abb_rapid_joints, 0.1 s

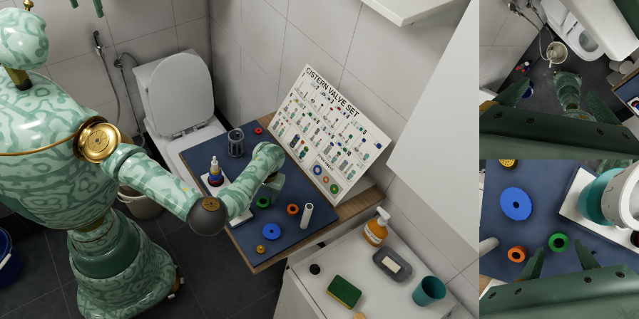R joints 118 101 -129 100 -124 91 145, 296 -570 67, -1 1 -100, -16 99 1, 58. L joints 135 38 -112 84 162 -122 83, 478 246 392, 0 0 -100, 0 -100 0, 110. Torso joints 419. Base. Camera -319 -826 1115, 53 30 -79, 50 -87 1
T_ROB_R: MoveAbsJ [118.0,100.8,-128.9,100.5,-124.0,91.5,145.4], vmax, fine, tool0;
T_ROB_R: g_MoveTo 58.3;
T_ROB_L: MoveAbsJ [134.9,38.3,-112.5,83.7,162.4,-121.6,83.1], vmax, fine, tool0;
T_ROB_L: g_MoveTo 110.0;
Set_torso [419.3];
Set_base [0.0,0.0,0.0];

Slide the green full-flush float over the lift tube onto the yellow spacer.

T_ROB_R: MoveAbsJ [116.8,100.5,-129.1,100.7,-123.7,89.3,146.4], vmax, fine, tool0;
T_ROB_L: MoveAbsJ [135.0,38.3,-112.5,83.6,162.4,-121.6,83.1], vmax, fine, tool0;
Set_base [0.1,0.1,0.0];
